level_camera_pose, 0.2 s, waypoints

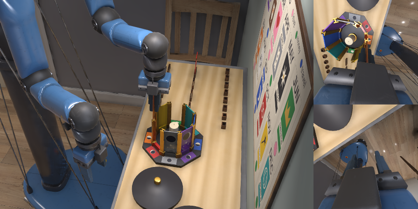R -186 873 639, 0 100 0, -50 0 -86, 54. L -10 812 843, -2 100 -9, -98 0 19, 6. Base. Camera 989, 0 69 72, 100 0 0
R454718410500600500450500414054 L497703461498600491402500519006 B500500500

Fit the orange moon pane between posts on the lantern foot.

L497703461498600492402500519000
